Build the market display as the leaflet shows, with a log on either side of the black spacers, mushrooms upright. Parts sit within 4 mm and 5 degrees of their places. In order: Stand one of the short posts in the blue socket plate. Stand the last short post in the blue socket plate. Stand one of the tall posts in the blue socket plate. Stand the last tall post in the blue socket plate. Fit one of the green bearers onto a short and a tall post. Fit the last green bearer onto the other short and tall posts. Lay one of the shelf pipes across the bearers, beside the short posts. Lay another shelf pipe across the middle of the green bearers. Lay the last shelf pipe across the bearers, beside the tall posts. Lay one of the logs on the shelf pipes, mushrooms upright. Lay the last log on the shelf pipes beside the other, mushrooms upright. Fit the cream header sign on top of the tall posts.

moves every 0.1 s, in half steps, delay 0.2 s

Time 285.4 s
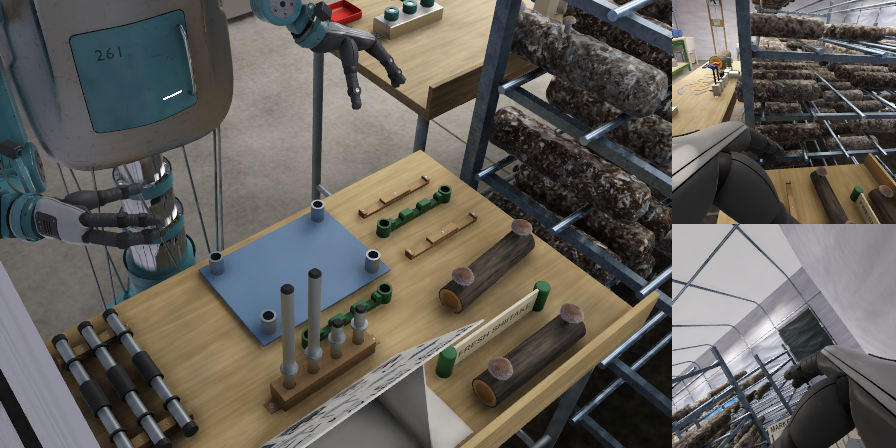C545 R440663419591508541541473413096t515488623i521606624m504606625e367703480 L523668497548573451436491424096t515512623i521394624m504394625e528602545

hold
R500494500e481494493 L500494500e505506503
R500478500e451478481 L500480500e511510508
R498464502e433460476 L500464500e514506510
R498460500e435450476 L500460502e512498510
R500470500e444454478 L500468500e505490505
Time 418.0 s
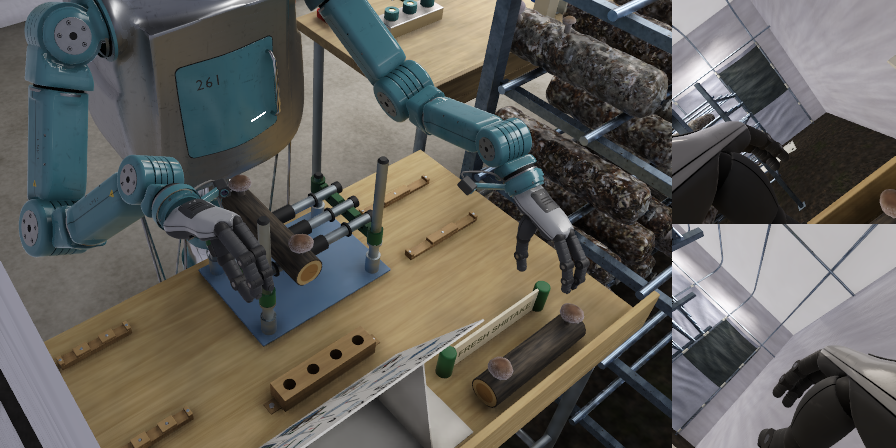C545 R479666386551558436536418455036t515522624i524572625m506572626e394704448 L591711434511593464442536573078t515500625i524407626m506407625e539691532

R500542500e510548498 L500542500e504552497
R500542500e510550500 L500542500e502552500
R500540500e510550500 L500540500e504552497
R500538500e512550498 L500538500e504552497
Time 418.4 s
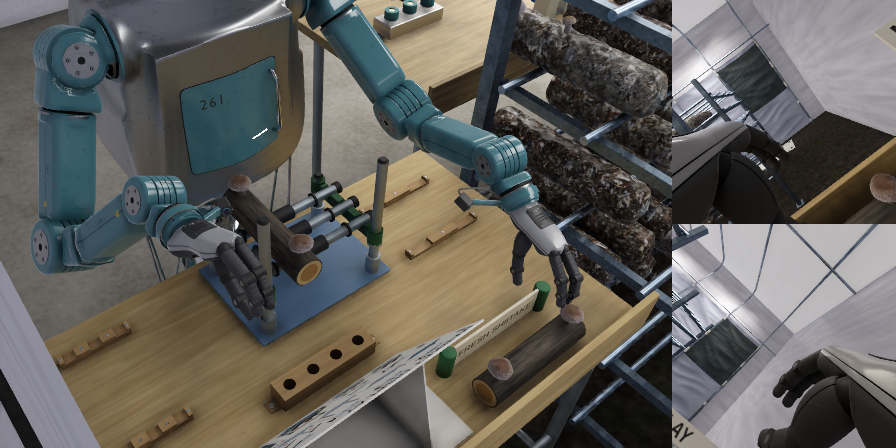C545 R479675386551558436536418455036t515522624i524572625m506572626e395714448 L591720434511593464442535573078t515500625i524407626m506407625e539702532

R498532502e513548494 L498532500e506552497
R498522502e515538496 L500520500e504540497
Re512520500 L500506502
hold
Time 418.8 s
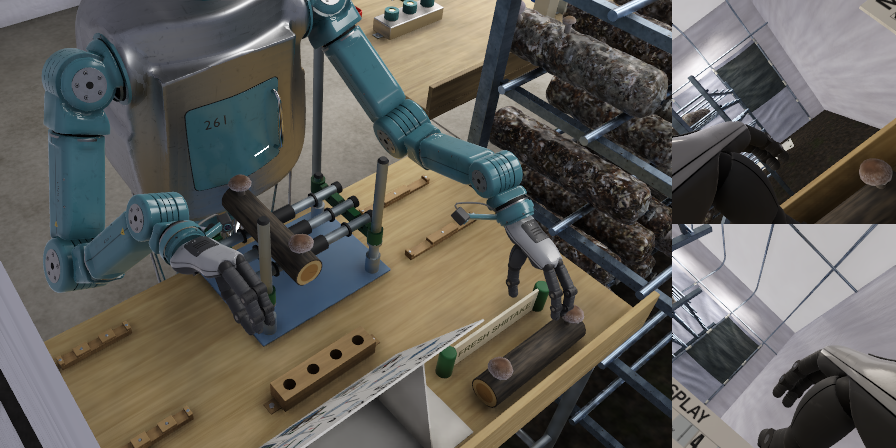C545 R479682386551558436536418455036t515522624i524572625m506572626e398725448 L591728434511593464442535573078t515500625i524407626m506407625e540713531

hold
R500502500
L500504498
hold
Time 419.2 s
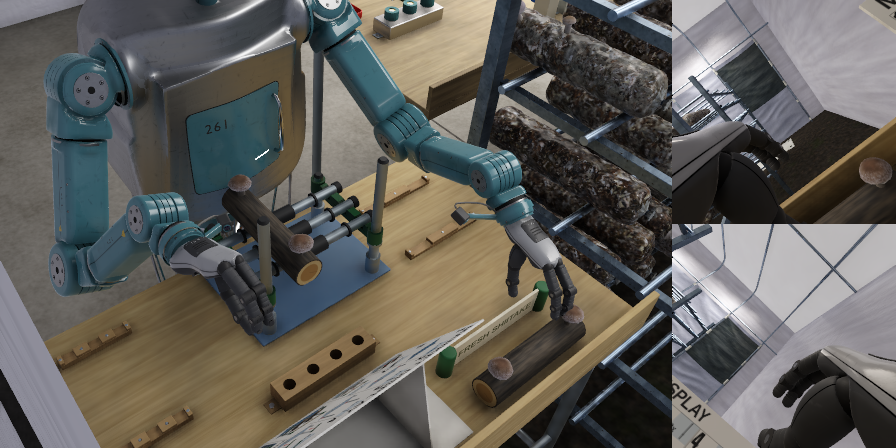C545 R479683386551557436536418455036t515522624i524572625m506572626e399727448 L591727435511592464442536573078t515500625i524407626m506407625e541715531

L498512502
L499528504
L499544506
L501552504
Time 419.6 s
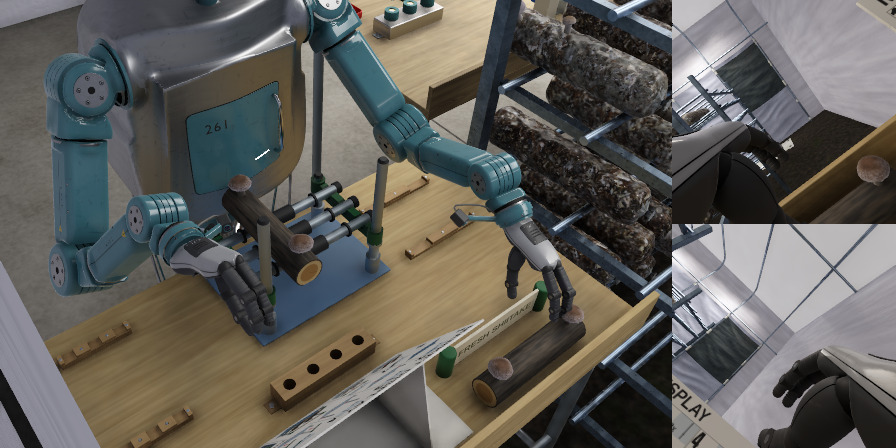C545 R479683386551557436536418455036t515522624i524572625m506572626e399727448 L590729435511593464442535573078t515500625i524407626m506407625e540716531

L500546498
L501532494e501502504
L501518494e505498503
hold
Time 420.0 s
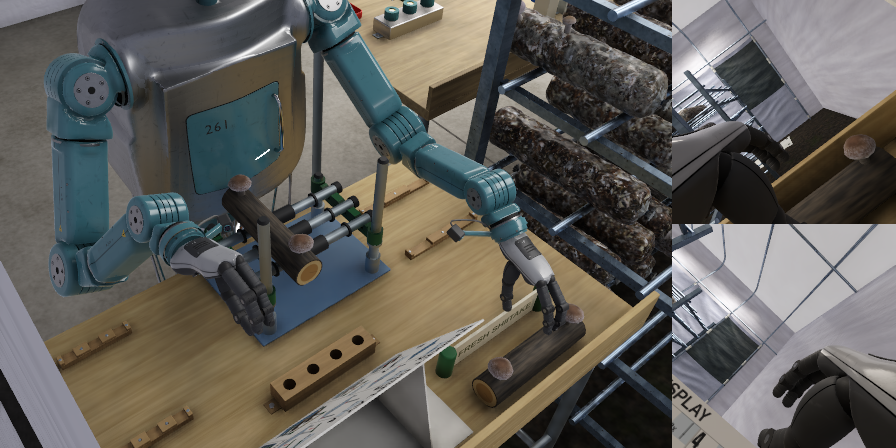C545 R479683386551557436536418455036t515522624i524572625m506572626e399727448 L590739435511593464442536573078t515500625i524407626m506407625e538718533

L500500500
hold
L500502500t500499500i500502500m500502500
L503520491t500496500i500504500m500505500
L505542483i500504500e501492492
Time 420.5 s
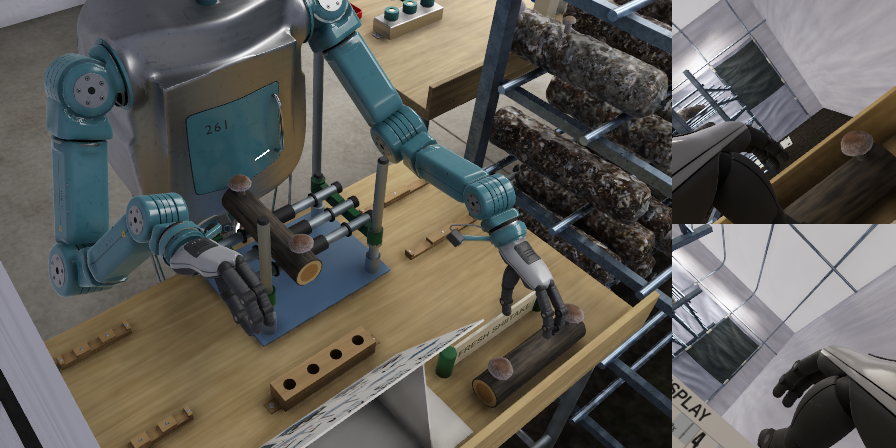C545 R479683386551557436536418455036t515522624i524572625m506572626e399727448 L591740434511593464442536573078t515500625i524407626m506407625e539718533

L507554479t500496500i500504500e506486489
L507558479t500499500i500501500
L507552481t500491500i500504500m500505499
L503542483t500501500i500499500m500501500
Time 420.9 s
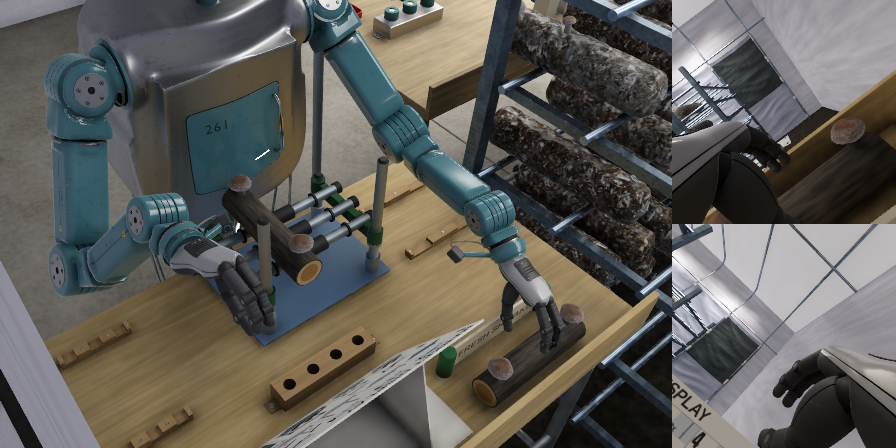C545 R479683386551557436536418455036t515522624i524572625m506572626e399727448 L592749431511593464442535573069t515496625i524412625m506412625e540716531

L504532487t500493500i500504500m500504500
L502526490t500502500i500499500m500498501
L501514494m500498500
hold
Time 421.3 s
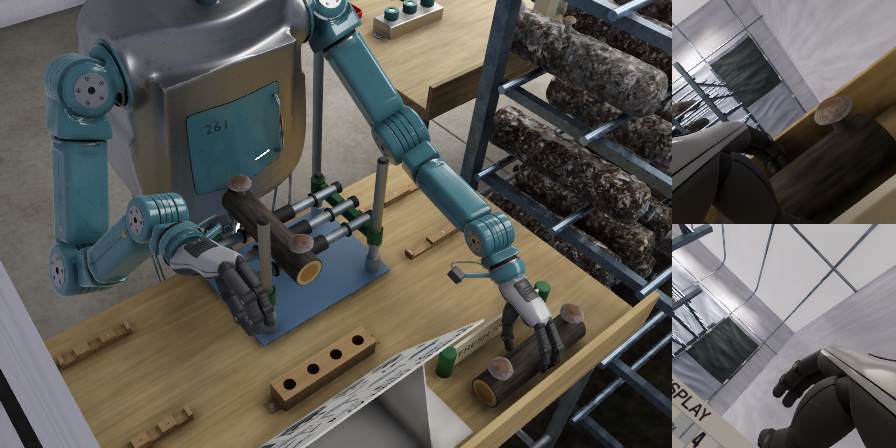C545 R479683386551557436536418455036t515522624i524572625m506572626e399727448 L593758428511593464442535573061t515491625i524414626m506415625e539714526

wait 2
Lt500499500i500502500m500502500
Lt500494500i500507500m500508500
Lt500499500i500502500m500503500
Lt500493500i500503500m500503500
